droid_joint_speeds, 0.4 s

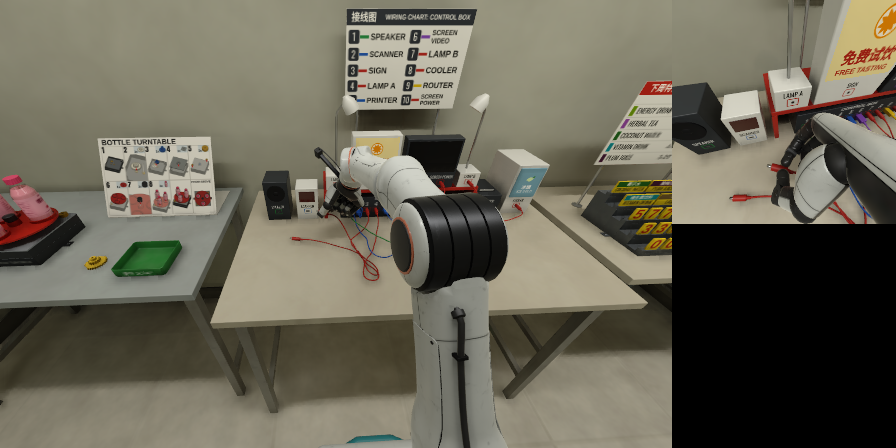R joints -6 25 83 -5 47 34, 775 155 100, 3 54 -84, 82 -49 -29, 0, tips 25 52 155, 26 79 157, 10 64 89, -14 61 80, -31 60 72. Torso joints 341. Base. Head -3 37. Camera 29 152 622, 80 -4 -60, -5 -100 0

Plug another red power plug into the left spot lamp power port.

[-0.13, 0.01, -0.25, -0.89, 0.58, 0.90, 1.00, 0.000, 0.000, 0.000, 0.000, 0.000, 0.000, 0.000, 0.000, 0.000, 0.000, 0.000, 0.000, 0.000, 0.000, 0.000, 0.000, 0.000, 0.000, 0.000, 0.00, 0.00]
